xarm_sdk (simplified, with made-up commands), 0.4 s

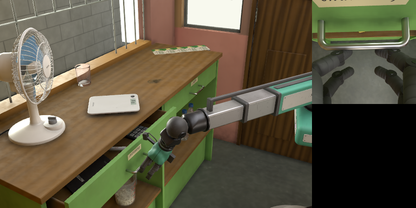R 661 534 27, 46 -8 -88, -17 -99 0, 34, tips 18 -25 147, 18 25 147, -18 25 146, -18 -25 147. Camera 279 1451 805, 32 -83 -45, -94 -35 -2
arm.set_servo_cartesian([661.0, 533.7, 26.9, -179.7, -27.8, -10.0])
arm.set_gripper_position(228)
arm.move_thumb(18.4, -24.9, 146.8)
arm.move_index(18.4, 24.9, 146.8)
arm.move_middle(-18.4, 25.1, 146.3)
arm.move_ring(-18.4, -25.2, 146.6)

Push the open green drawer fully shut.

arm.set_servo_cartesian([723.5, 523.0, 27.0, -179.8, -28.1, -9.9])
arm.set_gripper_position(233)
arm.move_thumb(18.4, -25.9, 145.8)
arm.move_index(18.4, 24.8, 146.4)
arm.move_middle(-18.4, 26.0, 146.3)
arm.move_ring(-18.4, -25.1, 146.7)
